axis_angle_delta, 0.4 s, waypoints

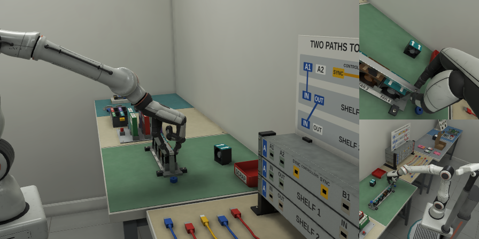R 619 -90 93, 5 -1 -100, 98 -21 5, 1, tips 21 49 176, 23 80 178, 9 62 92, -14 58 82, -31 59 74. Base. Camera 120 -1239 530, 41 88 -25, 90 -43 -4

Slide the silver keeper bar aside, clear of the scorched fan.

position: -1.6 0.5 2.2; rotation: 0.14 0.01 -0.99 3.0; gripper: 0.0; thumb: 0.1 1.4 -0.5; index: 0.2 -1.3 -0.5; middle: 0.0 0.1 -0.3; ring: -0.1 0.2 -0.3; little: 0.0 0.0 0.0
